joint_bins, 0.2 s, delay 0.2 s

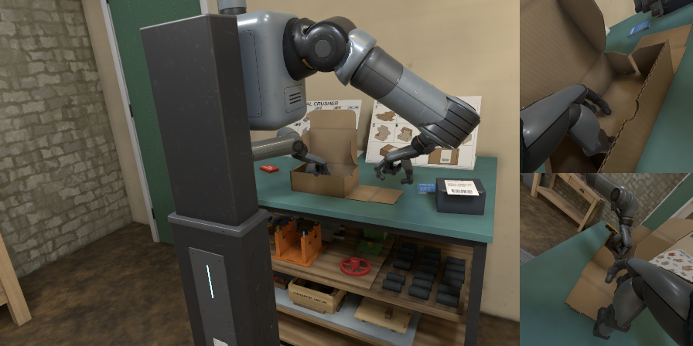R joints 9 52 -21 95 96 -70 -76, 470 -265 61, 2 14 -99, 8 99 14, 30, tips 17 15 108, 27 79 111, 6 44 75, -13 40 66. L joints 5 12 -40 97 6 -56 12, 492 16 19, 0 0 -100, -84 54 0, 27, tips 15 -15 123, 26 -73 124, 6 -44 67, -13 -42 59. Torso joints 760. Base. Camera -665 -506 482, 79 53 -30, 53 -84 -10

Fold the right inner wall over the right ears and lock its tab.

129 124 126 121 127 129 123 65 128 129 128 128 126 129 128 128 127 128 128 128 128 128 128 128 128 128 128 32 128 128 128 128 128 128 128 128 128 128 128 128 128 128 128 128
